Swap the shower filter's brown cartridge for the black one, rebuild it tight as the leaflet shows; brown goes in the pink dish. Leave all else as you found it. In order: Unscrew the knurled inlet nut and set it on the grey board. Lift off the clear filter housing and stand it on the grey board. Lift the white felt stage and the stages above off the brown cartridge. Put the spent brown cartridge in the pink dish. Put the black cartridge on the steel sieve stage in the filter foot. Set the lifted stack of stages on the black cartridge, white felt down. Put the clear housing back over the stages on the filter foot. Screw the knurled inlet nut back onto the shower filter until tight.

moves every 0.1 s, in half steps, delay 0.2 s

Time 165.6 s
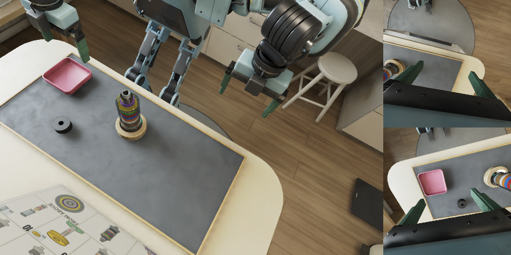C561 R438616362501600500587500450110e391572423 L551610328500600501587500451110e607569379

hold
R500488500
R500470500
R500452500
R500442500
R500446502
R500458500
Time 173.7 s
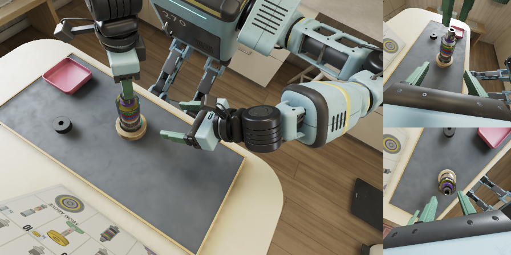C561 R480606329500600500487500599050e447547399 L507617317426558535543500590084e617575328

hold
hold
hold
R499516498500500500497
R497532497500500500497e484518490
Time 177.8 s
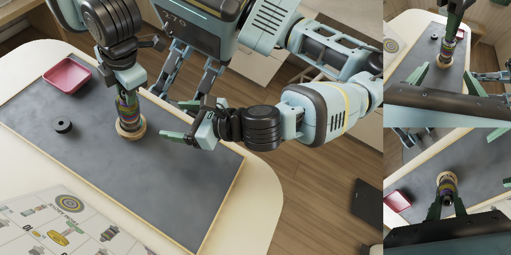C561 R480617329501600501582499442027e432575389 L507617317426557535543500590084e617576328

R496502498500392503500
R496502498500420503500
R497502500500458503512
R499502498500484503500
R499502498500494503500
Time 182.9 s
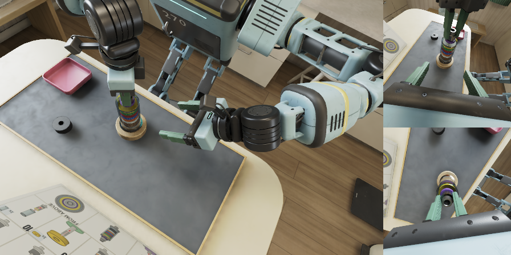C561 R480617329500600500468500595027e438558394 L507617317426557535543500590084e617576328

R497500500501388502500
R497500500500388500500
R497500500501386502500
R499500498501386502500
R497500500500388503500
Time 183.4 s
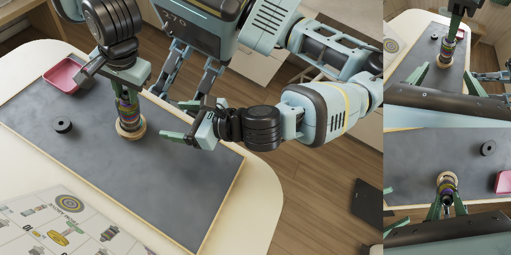C561 R480617329501600500402501519027e434565392 L507617317426557535543500590084e617576328

R497500500500390503500e497510497
R497500500500392503500e502500499
R497500500500390503500
R497500500500388503500
R497500500500386503500
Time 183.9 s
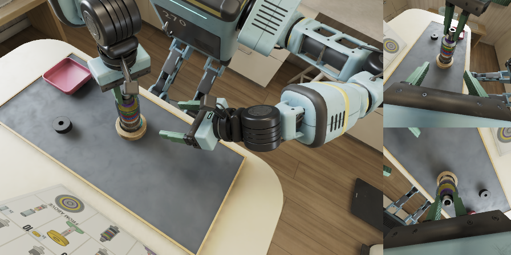C561 R480617329502600500432501426027e433568391 L507617317426557535543500590084e617575328

R497500500500388503500
R499500498500388503500
R499500498500386503500e503504497
R499500498500386503500
R497500500500386503500
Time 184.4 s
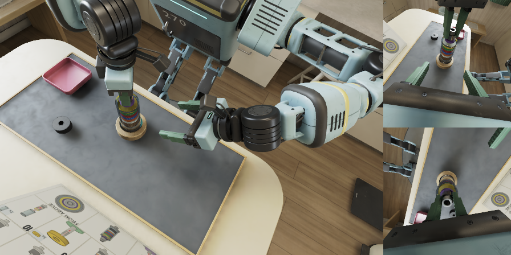C561 R480617329501600501530500405027e432573390 L507617317426557535543500590084e617576328

R497500500500388503500
R497500500500388503500
R497500500500388503500
R497500500500390503500
R497500500500420503500
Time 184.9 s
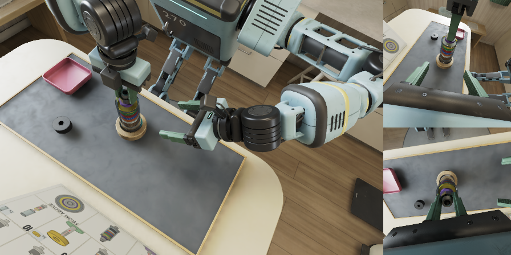C561 R480617329501600500598499478027e432576389 L507617317426557535543500590084e617576328

R497500500500456503512
R499500498500482503500
hold
hold
R501500502500506503500
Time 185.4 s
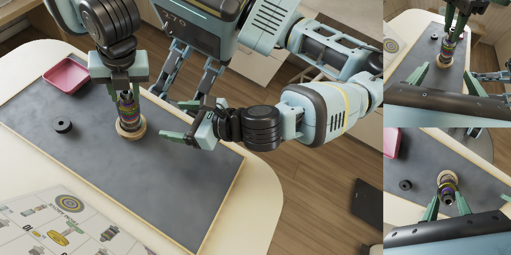C561 R479617329501600500598499518039e432578388 L507617317426557535543500590084e617576328

R501500502500540500500
R500500500500580500500
R500500500500602500500e501486504
R500500500499606498500
R500500500499606498500
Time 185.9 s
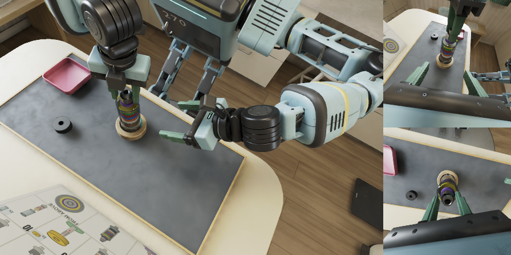C561 R480617329500600500595500469039e432576389 L507617317426557535543500590084e617576328

R500500500500608500500
R500500500500608500500e502482506
R500500500499606498500
R500500500499606498500
R500500500500606500500
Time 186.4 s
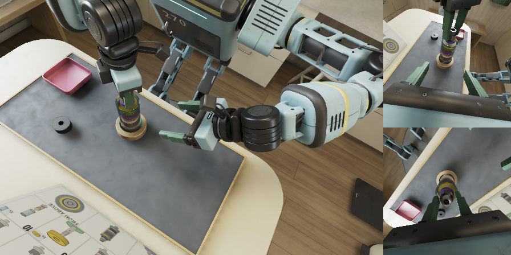C561 R480617329500600500526500404039e432572390 L507617317426557535543500590084e617575328

R501500502500608500500
R500500500498608501500e504480507
R500500500497606500500
R500500500499606498500
R500500500499606498500
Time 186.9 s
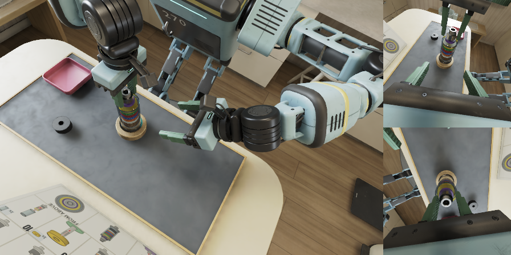C561 R480617329500600500434499425039e433568391 L507617317426557535543500590084e617575328

R502500499500608500500e509478508
R501500502500608500500
R500498500500606500500
R500498500500606500500
R500500500499608498500
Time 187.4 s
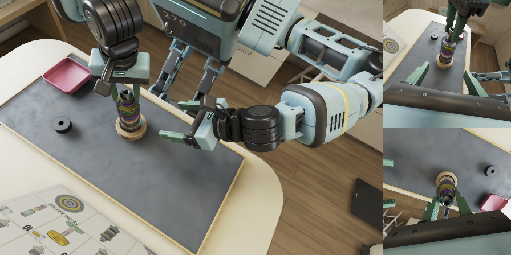C561 R480617329500600500401500514039e435563393 L507617317426557535543500590084e617576328

R500500500499608498500
R500500500500606500500e515474508
R501500502500606500500
R501500502500602500500 L500500500
R500500500500568500500
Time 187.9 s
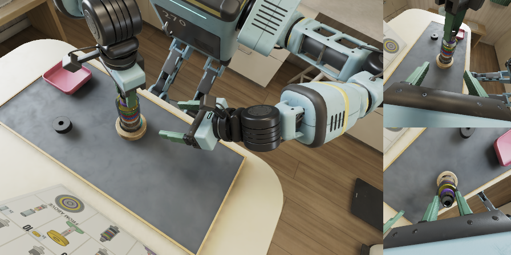C561 R480617329500600500457500590039e438557395 L507617317426557535543500590084e617575328

hold
R500500500500504500500
R500500500500500500477
R500500500
hold
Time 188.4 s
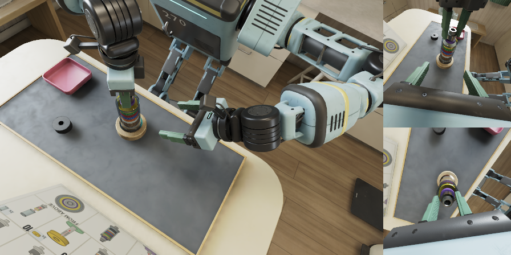C561 R480617329500600500487500599035e439556395 L507617317426557535543500590084e617575328

hold
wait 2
R500500500500456500500
R500500500500412500500
R500500500501394502500
R500500500501394502500
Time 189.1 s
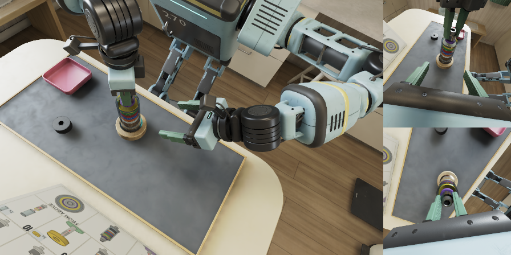C561 R480616329500600500465500594027e438558394 L507617317426557535543500590084e617575328

R499500498501394502500
R497500500501394502500
R497500500501394502500e493516495
R497500500501394502500
R498500501500392503500
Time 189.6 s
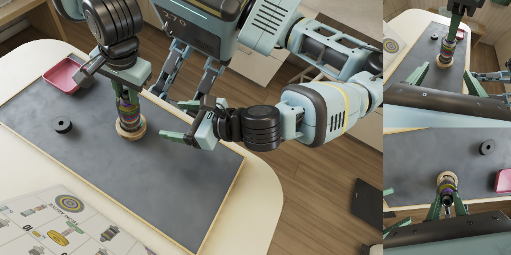C561 R480616329501600500403501523027e435564392 L507617317426557535543500590084e617575328

R497500500500394503500
R497500500500394503500
R497500500500394503500
R497500500500394503500e499510496
R496500498500394503500
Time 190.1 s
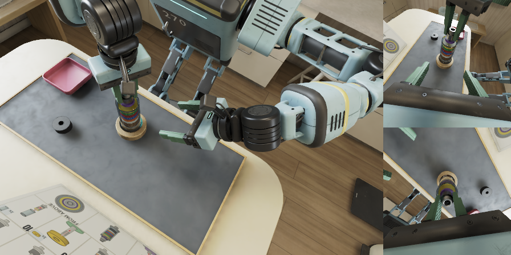C561 R480616329501600500427501431027e433569391 L507617317426557535543500590084e617575328

R496500498500392503500
R496500498500392503500
R496500498500394503500
R497500500500394503500
R497500500500394503500
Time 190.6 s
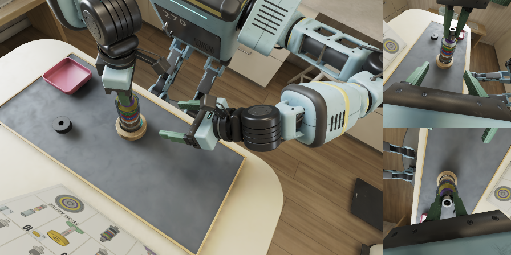C561 R480616329501600501517500401027e432573390 L507617317426557535543500590084e617575328

R499502498500394503500
R499502498500392503500e502504499
R499502498500394503500
R496502498500394503500
R496502498500398503500
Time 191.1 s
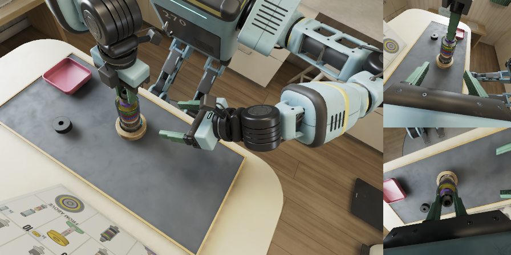C561 R480616329501600500592499460027e432576389 L507617317426557535543500590084e617576328

R497502500500428503500
R499502498500462503512
R499502498500484503500
hold
hold
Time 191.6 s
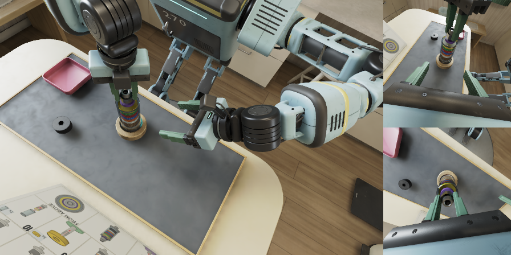C561 R480616329501600500597499523039e432578388 L507617317426557535543500590084e617576328

R500498500500508500500
R500500500500544500500
R500500500500584500500
R500500500500604500500
R500500500500608500500e501486504
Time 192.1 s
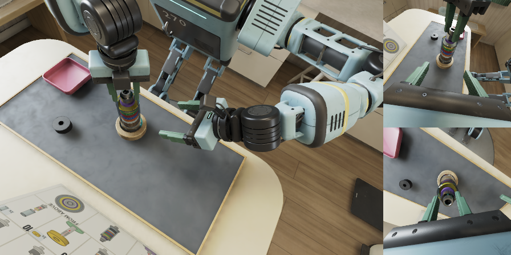C561 R480616329500600500600500503039e432577388 L507617317426557535543500590084e617576328

R500500500499608498500
R500500500497608500500
R500500500500606500500
R500500500500606500500e504482505
R500500500499606498500
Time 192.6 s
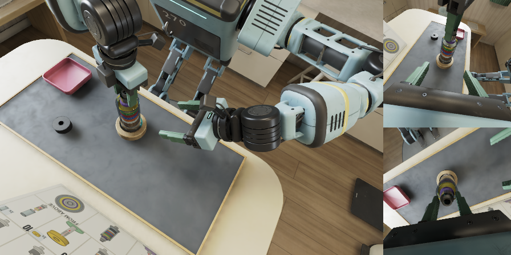C561 R480616329500600500557500418039e432574389 L507617317426557535543500590084e617576328

R500498500499606498500
R500500500500606500500
R500500500500608500500
R500500500497606500500e502482506
R501500502499606498500
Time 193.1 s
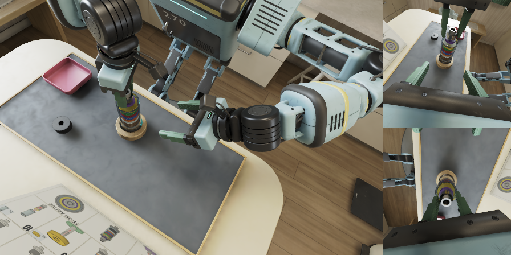C561 R480616329500600500463500407039e433570390 L507617317426557535543500590084e617575328

R501500502500606500500
R500500500500608500500e508478506
R502500499500608500500
R500498500500606500500
R500500500500606500500
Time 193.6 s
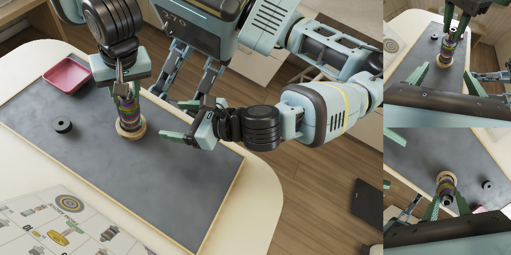C561 R480616329500600500402500480039e434565392 L507617317426557535543500590084e617575328

R500500500497606500500
R500500500498606501500e511476509
R500498500500606500500
R501500502500608500500
R500500500499602498500
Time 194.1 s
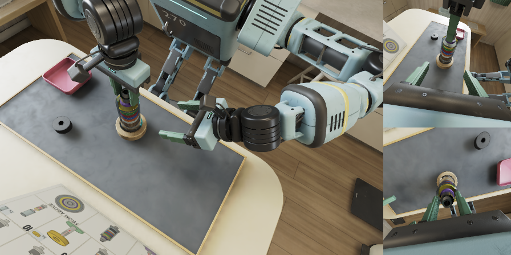C561 R480616329500600500429500570039e437559394 L507617317426557535543500590084e617575328

R500500500499562498500
R500500500500522500500
hold
R500500500500500500477
hold
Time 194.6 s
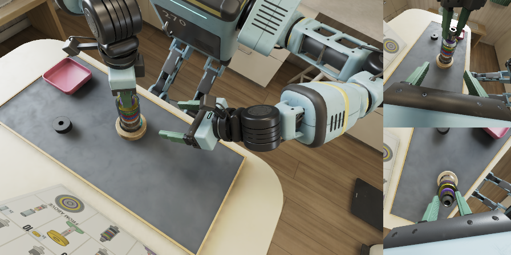C561 R480616329500600500480500598039e438557395 L507617317426557535543500590084e617575328

hold
hold
hold
hold
R500500500501456502500
R500500500501414502500e493514495
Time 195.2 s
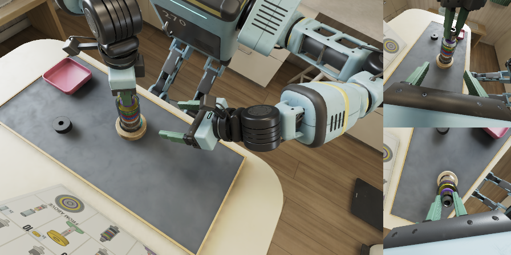C561 R480616329500600500480500598027e438557395 L507617317426557535543500590084e617575328

R500500500500398500500
R500500500501398502500
R499500498501398502500
R497500500501398502500
R497500500501396502500
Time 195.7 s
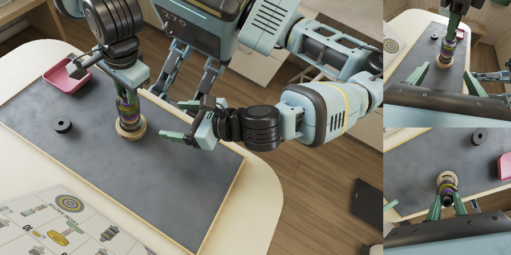C561 R480616329500600500412500547027e435562393 L507617317426557535543500590084e617576328

R497500500500396503500
R497500500500398503500e499508496
R497500500500396503500
R497500500500396503500
R497500500500396503500
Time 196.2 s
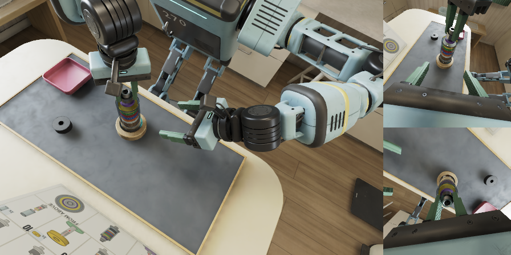C561 R480616329501600500411501455027e433567392 L507617317426557535543500590084e617575328

R497500500500398503500
R497500500500396503500
R496500498500396503500
R496500498500396503500
R496500498500398503500
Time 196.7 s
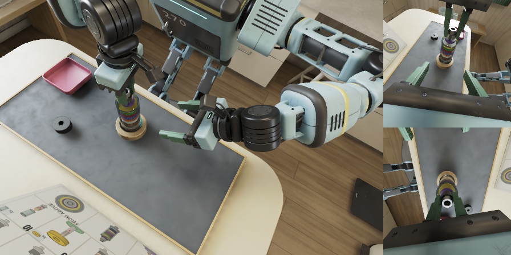C561 R480616329501600500486501401027e432572390 L507617317426557535543500590084e617576328

R497500500500396503500
R497498500500396503500e502502499
R499496498500396503500
R497496497500396503500
R499496498498404501500
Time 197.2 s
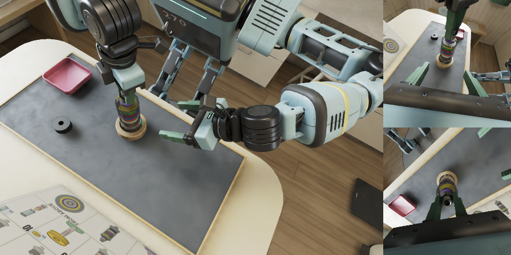C561 R480616329501600500573500431027e432574389 L507617317426557535543500590084e617576328

R499496498500440500500
R499498498500478500500
hold
hold
R500490500
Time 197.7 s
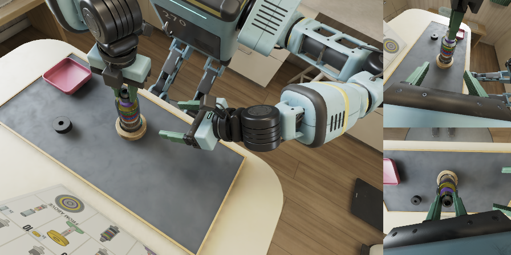C561 R480615329500600500596500471027e432576389 L507617317426557535543500590084e617576328

R497480503
R484474509500510500500
R468478515500520500500
R453486522500528500500
R444496527500532500500
R440504528500536500500
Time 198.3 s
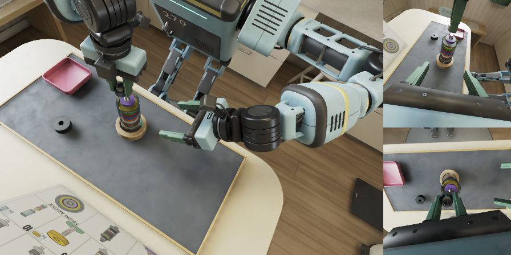C561 R475610331500600500592500462027e427573392 L507617317426557535543500590084e617576328

R440512528500536500500
R444526527500536500500
R446542526500536500500e452512536 L497502503
R450558522502536499500e456522532 L479512510e485508489
R454572521502536499500 L457526518e470520478
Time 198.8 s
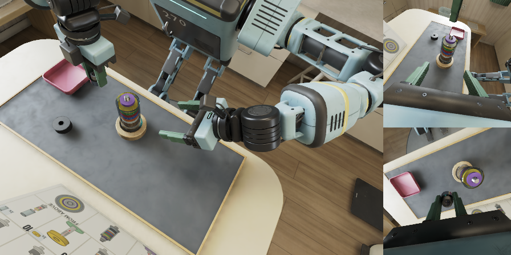C561 R459614338500600499575500434027e414576401 L507617317426557535543500590084e617575328

R457586518500534500500 L439538524e458530470
R461590515498532501500 L428540530e446528467
R465592517500530500500 L424538534
R466592516500530500500 L423532537e433512474
R474584512500522500500 L432522532
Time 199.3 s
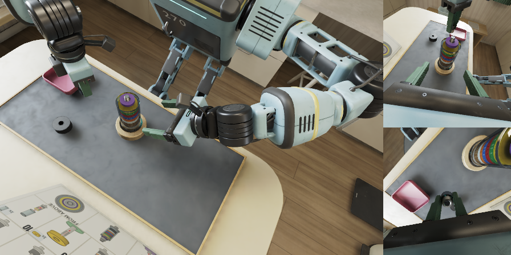C561 R448636343500600500550500414027e404586409 L493625323426558535543500590084e605581321

R485572507500514500500 L446512526
R494550502 L460504518e464500492
R498534501 L472502513e475510492
R500516500 L485500507e488512495
Le496506498
